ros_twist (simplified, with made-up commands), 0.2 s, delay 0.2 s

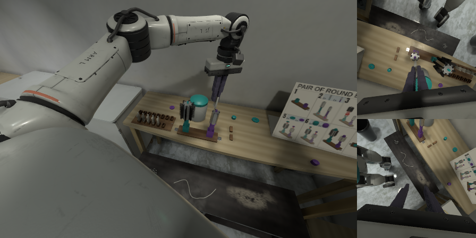R 443 -263 328, 9 28 -96, 95 -32 0, 51. L 593 197 248, 0 0 -100, -77 64 0, 6. Base. Head 38 46. Camera 134 50 576, 55 43 -72, 61 -79 0

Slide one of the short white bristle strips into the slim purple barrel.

right_twist: {linear: {x: 0.000, y: 0.000, z: 0.000}, angular: {x: 0.00, y: 0.00, z: 0.00}}
right_gripper: {position: 0.051}
left_twist: {linear: {x: 0.001, y: -0.001, z: -0.017}, angular: {x: 0.00, y: 0.00, z: 0.00}}
left_gripper: {position: 0.000}
cmd_vel: {linear: {x: 0.000, y: 0.000}, angular: {z: 0.00}}
head: {pan: 0.00, tilt: 0.00}
